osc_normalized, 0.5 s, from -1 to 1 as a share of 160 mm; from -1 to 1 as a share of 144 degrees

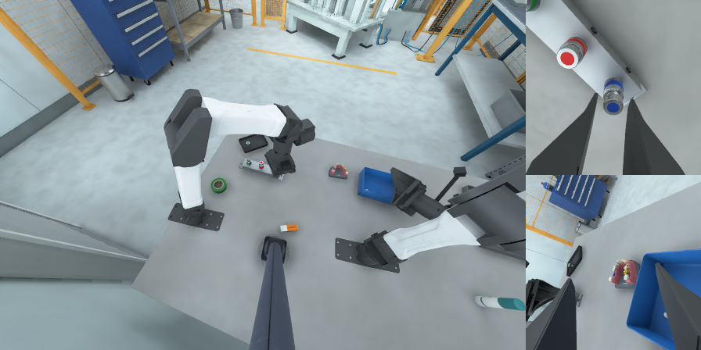R 316 -360 981, 70 67 -27, 35 -64 -69, 75. L 306 57 923, -1 1 -100, 51 -86 -1, 29. Camera -93 15 1481, 52 11 -85, 22 -98 0

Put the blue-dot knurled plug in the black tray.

[0.000, 0.000, 0.000, 0.000, 0.000, 0.000, -1.00, -0.016, -0.012, -0.009, -0.001, 0.000, -0.125, 0.63]
